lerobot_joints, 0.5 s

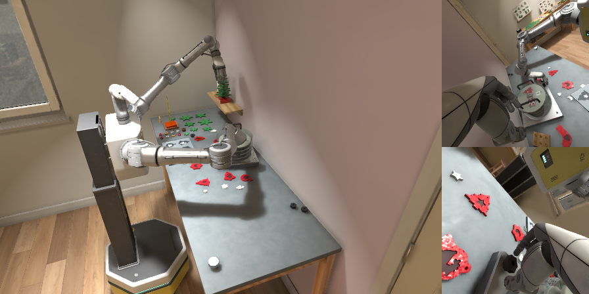R joints 82 47 -79 97 132 -68 -111, 564 -39 864, 13 35 -93, -94 35 0, 27, tips 14 21 134, 16 81 135, 7 47 80, -11 43 71. L joints 104 57 -55 48 124 -108 -54, 687 306 1257, 1 0 -100, -4 100 0, 38, tips 14 -24 134, 25 -78 136, 7 -78 136, -11 -78 131. Torso joints 633. Base. Camera 103 -1409 1845, 27 81 -52, 94 -34 -3
{"right_j1.pos": 82.4, "right_j2.pos": 46.5, "right_j3.pos": -78.7, "right_j4.pos": 97.2, "right_j5.pos": 132.2, "right_j6.pos": -68.5, "right_j7.pos": -110.8, "right_grip.pos": 26, "right_thumb_x.pos": 13.7, "right_thumb_y.pos": 20.7, "right_thumb_z.pos": 134.1, "right_index_x.pos": 16.4, "right_index_y.pos": 80.8, "right_index_z.pos": 135.3, "right_middle_x.pos": 6.6, "right_middle_y.pos": 46.8, "right_middle_z.pos": 80.1, "right_ring_x.pos": -10.9, "right_ring_y.pos": 43.4, "right_ring_z.pos": 71.3, "left_j1.pos": 104.2, "left_j2.pos": 57.0, "left_j3.pos": -55.4, "left_j4.pos": 48.4, "left_j5.pos": 124.4, "left_j6.pos": -107.7, "left_j7.pos": -54.0, "left_grip.pos": 36, "left_thumb_x.pos": 14.1, "left_thumb_y.pos": -23.8, "left_thumb_z.pos": 134.4, "left_index_x.pos": 25.1, "left_index_y.pos": -77.9, "left_index_z.pos": 135.6, "left_middle_x.pos": 6.7, "left_middle_y.pos": -77.7, "left_middle_z.pos": 135.5, "left_ring_x.pos": -11.0, "left_ring_y.pos": -78.2, "left_ring_z.pos": 131.1, "t1.pos": 632.7, "forward.pos": 0.0, "left.pos": 0.0, "turn_left.pos": 0.0}

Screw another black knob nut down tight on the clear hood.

{"right_j1.pos": 88.4, "right_j2.pos": 54.4, "right_j3.pos": -77.2, "right_j4.pos": 103.5, "right_j5.pos": 136.2, "right_j6.pos": -65.7, "right_j7.pos": -99.2, "right_grip.pos": 27, "right_thumb_x.pos": 13.7, "right_thumb_y.pos": 19.7, "right_thumb_z.pos": 134.1, "right_index_x.pos": 16.4, "right_index_y.pos": 81.8, "right_index_z.pos": 135.3, "right_middle_x.pos": 6.6, "right_middle_y.pos": 46.9, "right_middle_z.pos": 79.9, "right_ring_x.pos": -10.9, "right_ring_y.pos": 43.5, "right_ring_z.pos": 71.0, "left_j1.pos": 104.0, "left_j2.pos": 57.1, "left_j3.pos": -55.4, "left_j4.pos": 48.8, "left_j5.pos": 124.5, "left_j6.pos": -107.5, "left_j7.pos": -53.8, "left_grip.pos": 37, "left_thumb_x.pos": 14.4, "left_thumb_y.pos": -24.3, "left_thumb_z.pos": 133.8, "left_index_x.pos": 25.1, "left_index_y.pos": -77.9, "left_index_z.pos": 135.6, "left_middle_x.pos": 6.7, "left_middle_y.pos": -77.2, "left_middle_z.pos": 135.5, "left_ring_x.pos": -10.9, "left_ring_y.pos": -77.5, "left_ring_z.pos": 131.1, "t1.pos": 633.8, "forward.pos": 0.0, "left.pos": 0.0, "turn_left.pos": 0.0}
